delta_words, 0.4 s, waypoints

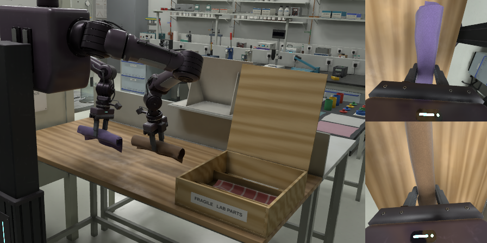R -82 567 1585, 12 98 17, 56 -20 80, 43. L -358 566 1710, -10 98 -14, -57 -17 -80, 41. Base. Camera 1544, 1 28 96, 100 -4 0

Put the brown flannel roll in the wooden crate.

R left 5 up 22 away 49 tipaway 0 close 4 L left 22 up 22 away 16 close 4 B500500500
